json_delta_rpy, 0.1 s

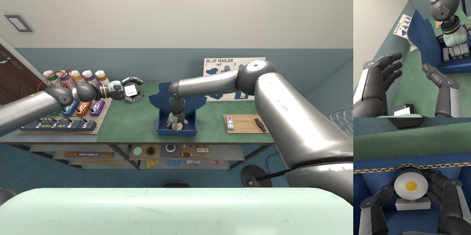R 524 -1 22, 0 1 -100, 2 100 1, 65, tips 0 -44 145, 23 31 146, 0 39 147, -23 33 146. L 606 192 263, 45 -84 -30, -70 -12 -71, 44, tips 0 32 145, 23 -30 146, 0 -30 147, -23 -30 147. Base. Head 0 54. Camera 128 2 680, 58 0 -82, 0 -100 0

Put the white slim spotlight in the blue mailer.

{"right": {"grip": 0.54, "thumb": {"thumb_x": 0.0, "thumb_y": -3.3, "thumb_z": 0.0}, "index": {"index_x": 0.0, "index_y": 1.7, "index_z": 0.1}, "middle": {"middle_x": 0.0, "middle_y": 3.1, "middle_z": 0.1}, "ring": {"ring_x": 0.0, "ring_y": 1.9, "ring_z": 0.1}}}
